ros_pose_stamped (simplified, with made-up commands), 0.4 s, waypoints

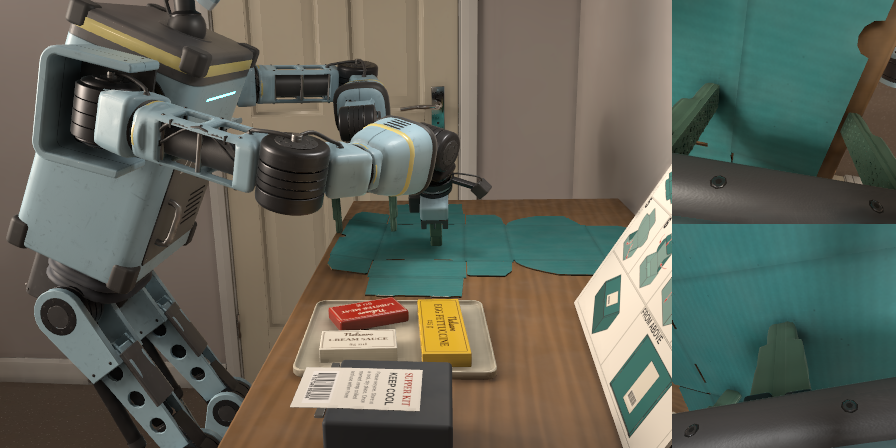R 554 -10 15, 2 43 -90, 1 -90 -43, 0. L 411 87 14, 4 0 -100, -100 2 -4, 100. Base. Camera 584 -1270 390, -17 95 -26, 99 16 -5
right_pose: {position: {x: 0.5537, y: -0.0103, z: 0.0150}, orientation: {x: -0.975, y: -0.001, z: -0.008, w: 0.222}}
right_gripper: {position: 0.0000}
left_pose: {position: {x: 0.4106, y: 0.0870, z: 0.0144}, orientation: {x: -0.700, y: 0.714, z: -0.014, w: 0.015}}
left_gripper: {position: 0.1003}
base: {forward: 0.0000, left: 0.0000, turn_left: 0.000}

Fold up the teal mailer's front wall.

right_pose: {position: {x: 0.5541, y: -0.0102, z: -0.0080}, orientation: {x: -0.976, y: 0.003, z: -0.002, w: 0.216}}
right_gripper: {position: 0.0003}
left_pose: {position: {x: 0.4299, y: 0.0877, z: 0.0136}, orientation: {x: -0.701, y: 0.712, z: -0.032, w: 0.033}}
left_gripper: {position: 0.1000}
base: {forward: -0.0001, left: 0.0000, turn_left: 0.000}
